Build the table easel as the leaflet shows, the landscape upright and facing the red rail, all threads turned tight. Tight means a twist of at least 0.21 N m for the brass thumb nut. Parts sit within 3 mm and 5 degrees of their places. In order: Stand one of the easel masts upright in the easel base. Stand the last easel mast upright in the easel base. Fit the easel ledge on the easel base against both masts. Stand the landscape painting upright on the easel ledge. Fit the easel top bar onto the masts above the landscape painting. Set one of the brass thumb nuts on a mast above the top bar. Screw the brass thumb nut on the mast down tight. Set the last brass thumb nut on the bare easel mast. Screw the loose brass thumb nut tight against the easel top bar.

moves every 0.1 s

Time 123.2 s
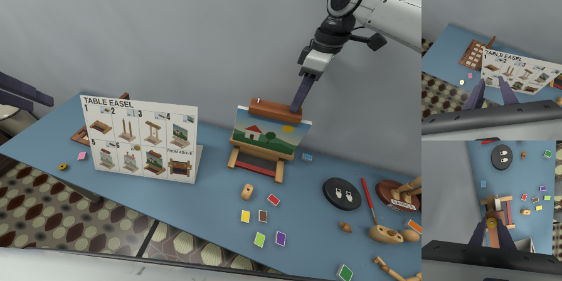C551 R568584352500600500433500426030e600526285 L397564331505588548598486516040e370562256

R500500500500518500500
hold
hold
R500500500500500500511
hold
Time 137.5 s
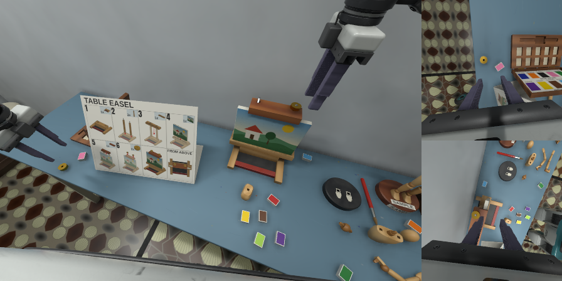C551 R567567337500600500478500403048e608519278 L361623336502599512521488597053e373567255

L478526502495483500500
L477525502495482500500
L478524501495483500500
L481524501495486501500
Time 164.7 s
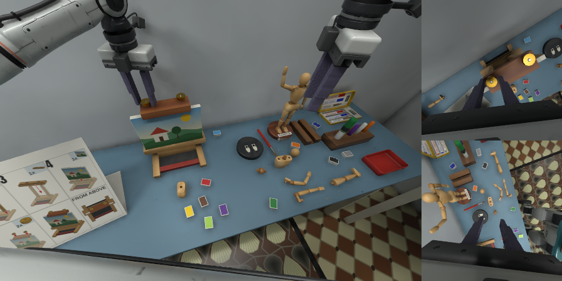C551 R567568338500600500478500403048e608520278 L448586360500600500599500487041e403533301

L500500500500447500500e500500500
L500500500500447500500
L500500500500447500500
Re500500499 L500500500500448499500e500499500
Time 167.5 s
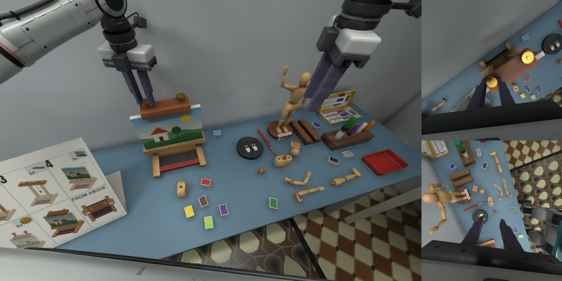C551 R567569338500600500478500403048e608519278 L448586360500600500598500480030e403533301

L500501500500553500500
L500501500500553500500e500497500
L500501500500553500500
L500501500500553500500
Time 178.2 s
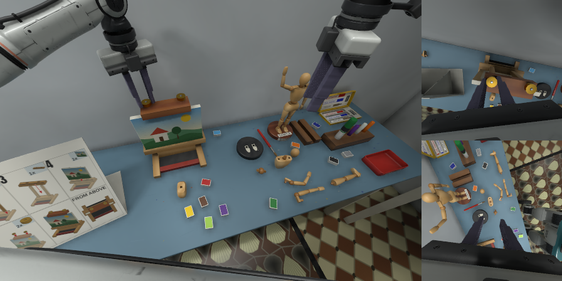C551 R567569338500600500478500403048e608520278 L448586360500600500587500549030e403534301

L500500500500553500500
L500500500500553500500
L500500500500553500500
Re500501500 L500500500500553500500e500497500
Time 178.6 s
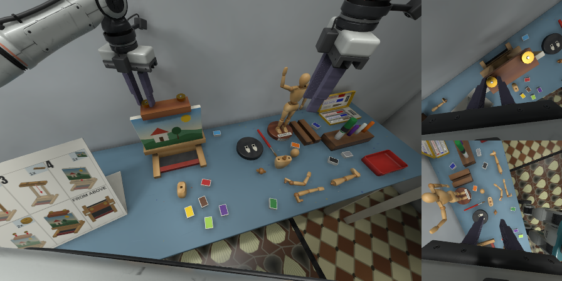C551 R567569338500600500478500403048e609520278 L448586360500600500595500470030e403534301

L500500500500553500500
L500500499500553500500
L500500499500553500500
L500500500500553500500
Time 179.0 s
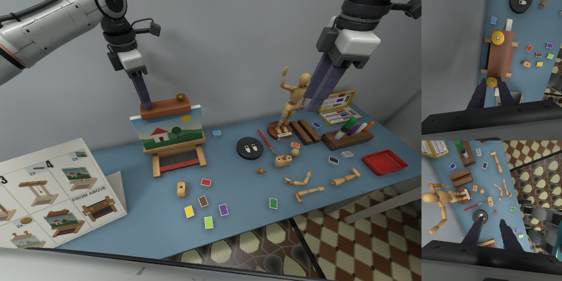C551 R567569338500600500478500403048e608520278 L448586360500600500553500415030e403533301

Re500501500 L500500500500553500500e501497500
L500500500500553500500
L500500500500553500500
L500500500500541500500
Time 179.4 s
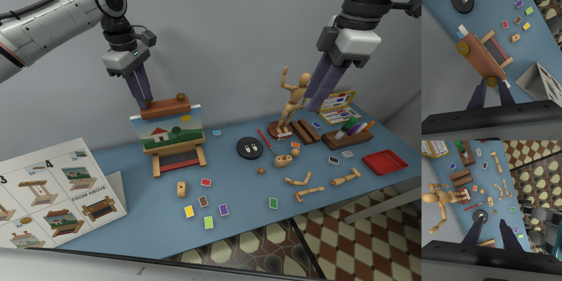C551 R567568338500600500478500403048e608520278 L448586360500600500467500406030e403533301

L500500500500520500500
hold
hold
L500500500500499500511
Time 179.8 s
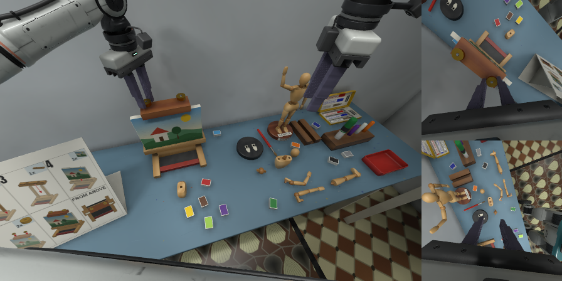C551 R567568338500600500478500403048e608520278 L448586360500600500458500409030e403533301

hold
hold
hold
L500500500500497500500
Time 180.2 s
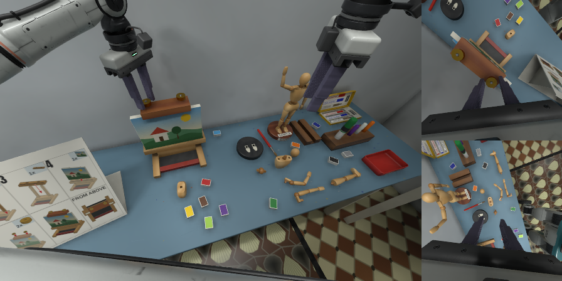C551 R567569338500600500478500403048e608520278 L448586360500600500459500409041e403533301

L500500500500478500500
L500500500500457500500e499499499
L500500500500449500500
L500500500500447500500
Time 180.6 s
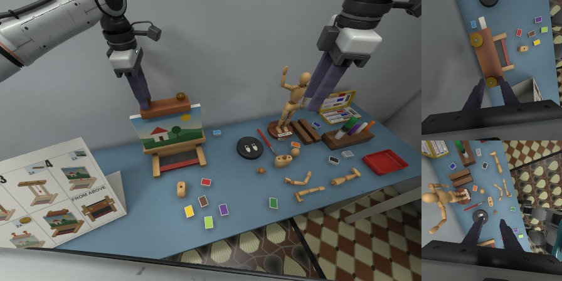C551 R567568338500600500478500403048e608520278 L448586360500600500521500402041e403532301

L500500500500447500500e499498499
L500500500499447500500
L500499500499447500500
L500500500500447500500
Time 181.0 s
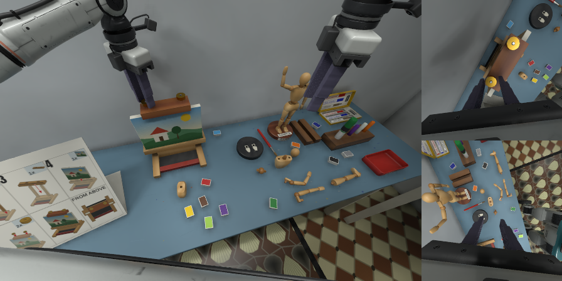C551 R567568338500600500478500403048e608520278 L448586360500600500586500448041e403532301

L500500500500447500500
L500500499500447500500e499499499
L500500499500447500500
L500500500500447500500
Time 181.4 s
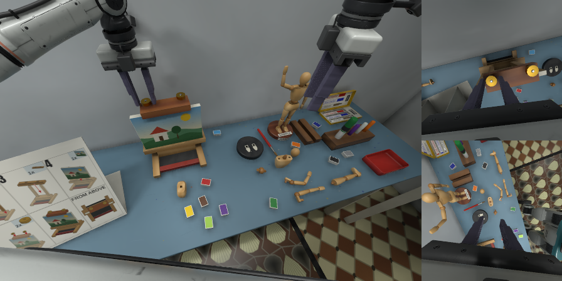C551 R567568338500600500478500403048e608520278 L448585360500600500596500527041e403532301

L500500500500447500500
L500500500500447499500e500500501
L500500500500447499500
L499500500500447500500
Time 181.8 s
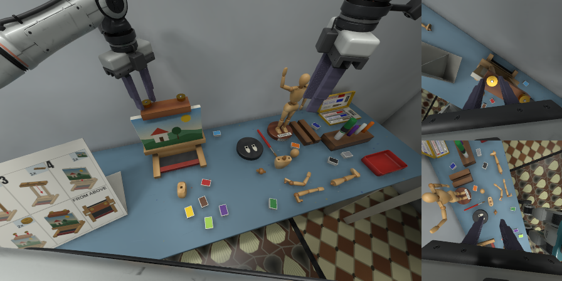C551 R567569338500600500478500403048e609520278 L448586360500600500555500583041e403534301

Re500502500 L500500500499448500500e501499500
L501500500500451500500
L500500500500469500500
hold
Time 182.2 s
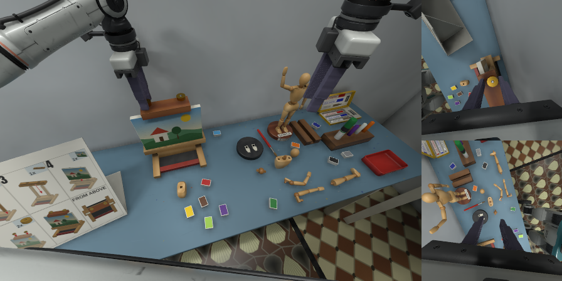C551 R567569338500600500478500403048e608520278 L448586360500600500491500600041e403534301

hold
L500500500500500500460
hold
hold
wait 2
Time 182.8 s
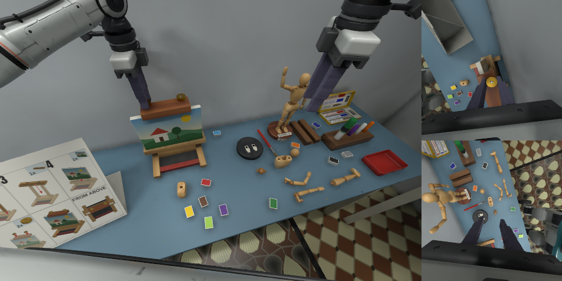C551 R567569338500600500478500403048e608520278 L448586360500600500491500600030e403534301

hold
L500500500500504500500
L500500500500522500500
L500500500500541500500
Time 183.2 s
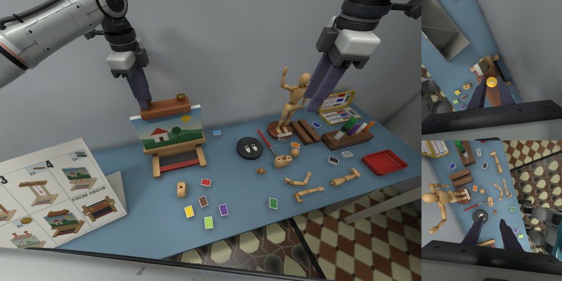C551 R567569338500600500478500403048e608520278 L448586360500600500514500599030e403534301

L500500500500550500500
Re500501500 L500500500500551500500e499497499
L500500500500551500500
L500500500500551500500
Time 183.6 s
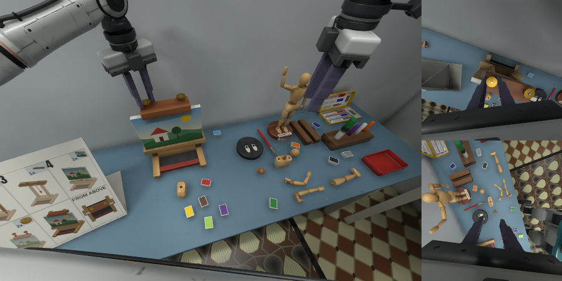C551 R567569338500600500478500403048e608520278 L448586360500600500574500568030e403533301

L500500500500551500500
L500500500500551500500e499498499
L500500500500551500500
L500500500500551499500
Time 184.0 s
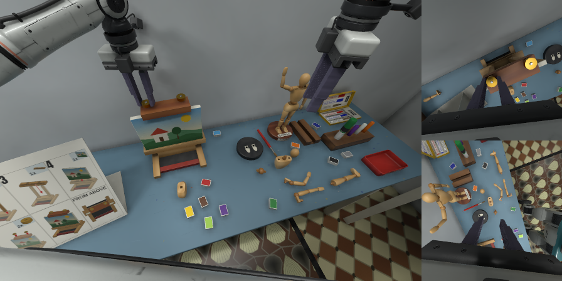C551 R567569338500600500478500403048e608520278 L448586360500600500599500486030e403533301

L500500500500551500500
Re500501500 L500500500500551500500e499497499
L500500500500552500500
L500500500500552500500
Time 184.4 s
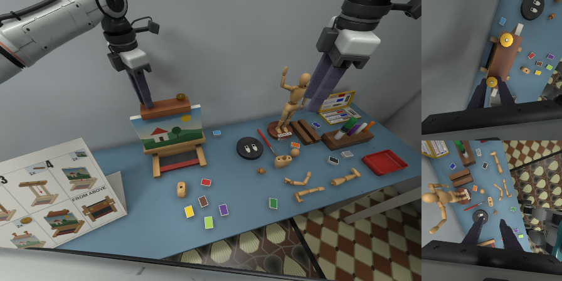C551 R567569338500600500478500403048e608520278 L448586360500600500568500426030e403533301

L500500500500551500500
L500500499500551500500
Re500501500 L500500499500551500500e500498500
L500500500500548500500
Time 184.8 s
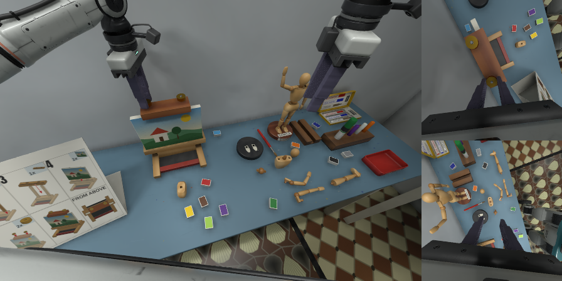C551 R567569338500600500478500403048e608520278 L448586360500600500487500401030e403533301

L500501500500530500500
hold
hold
hold
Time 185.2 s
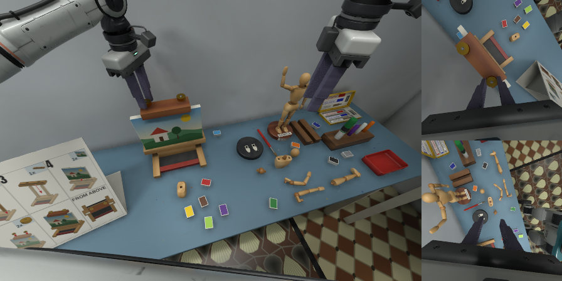C551 R567569338500600500478500403048e608520278 L448586360500600500472500404030e403533301

L500501500500496500500
L500501499500490500500
L500500497500491500500
L500500496
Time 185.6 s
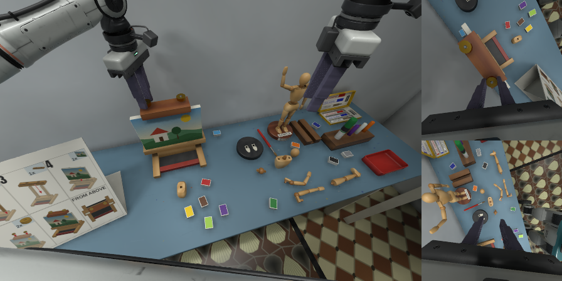C551 R567569338500600500478500403048e608520278 L448586359500600501480501402030e402533301

L501500495
L501500494
L501500495498498500500
L500500496
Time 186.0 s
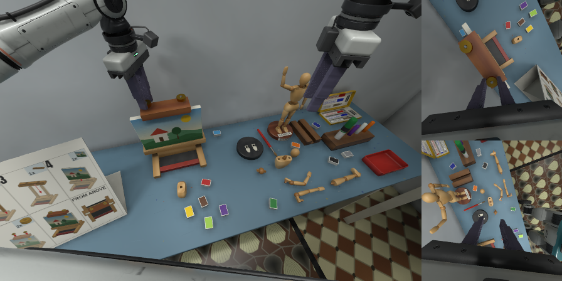C551 R567569338500600500478500403048e608520278 L448586359500600502481502402030e402533300

L500500498
L499501500
L499501501
L498501502
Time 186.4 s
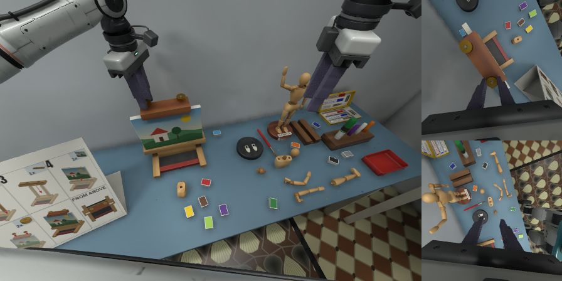C551 R567569338500600500478500403048e608520278 L448586360500600501481501402030e402533301

hold
L499501501499499500517
hold
hold
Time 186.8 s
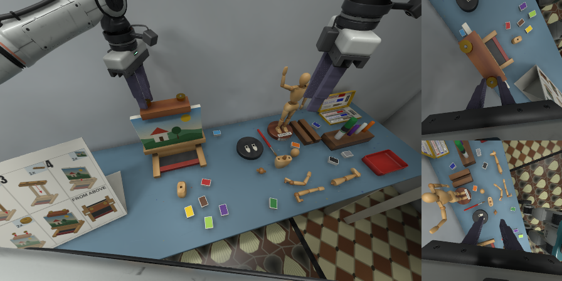C551 R567569338500600500478500403048e608520278 L448586360500600500481500402042e403533301

hold
L500498500
L500492500
L500484500
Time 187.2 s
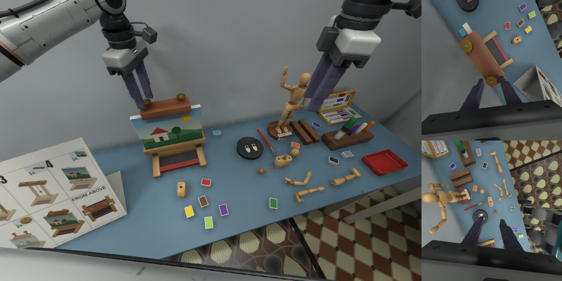C551 R567569338500600500478500403048e608520278 L448584360500600500482500402047e403532301

L500473500
L500467500e504482500
L501478500
hold
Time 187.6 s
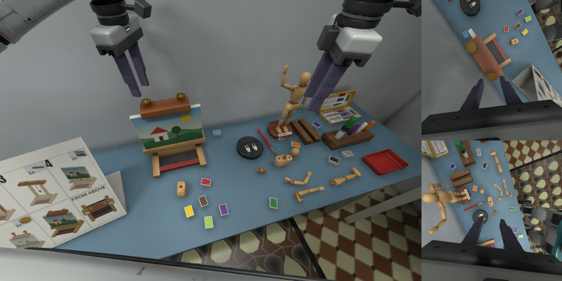C551 R567568338500600500478500403048e608520278 L448573360500600500482500402047e405526302

L500500500
hold
hold
hold
L500496500
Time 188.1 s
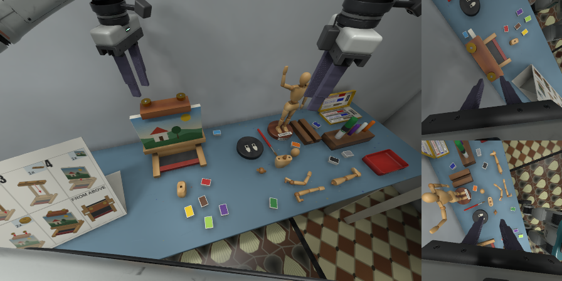C551 R567568338500600500478500403048e608520278 L448573360500600500482500402047e405526302

L500491500
L499484499e500487498
L497481497e498482496
L489483493
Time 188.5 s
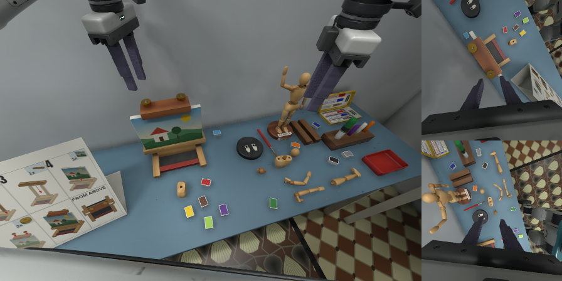C551 R567568338500600500478500403048e608520278 L446566359500600500482500402047e405521301

L482488488e483492489
L478495483500500500500e476493484
L477502482e474498482
L481505485e479504486
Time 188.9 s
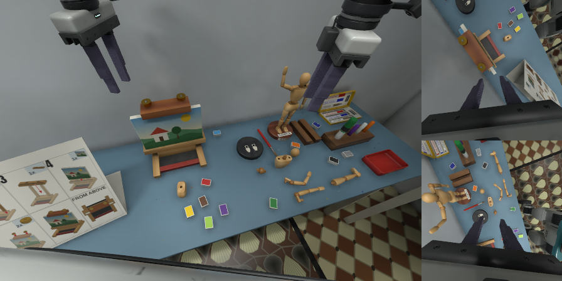C551 R567568338500600500478500403048e608521278 L437565352500600500482500402047e395519295

L487505490
L493503495
hold
hold
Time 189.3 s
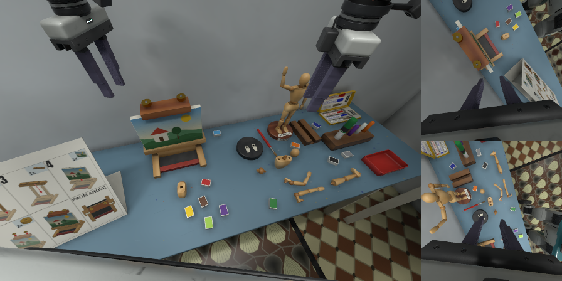C551 R567569338500600500478500403048e608521278 L434566350500600500482500402047e391521292

L501500500
hold
hold
hold
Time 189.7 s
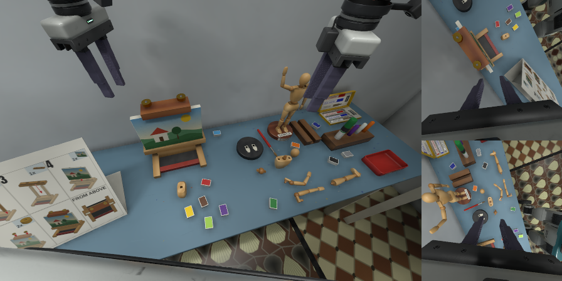C551 R567569338500600500478500403048e608521278 L434566350500600500482500402047e392521292

hold
hold
hold
hold
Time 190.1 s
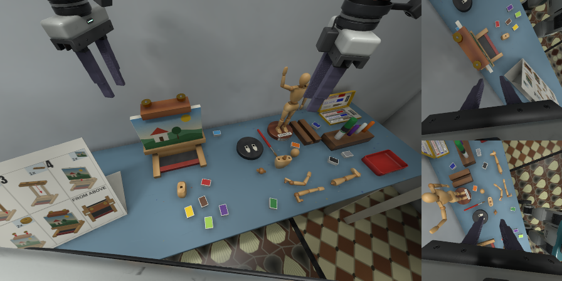C551 R567569338500600500478500403048e608521278 L434566350500600500482500402047e392521292

done
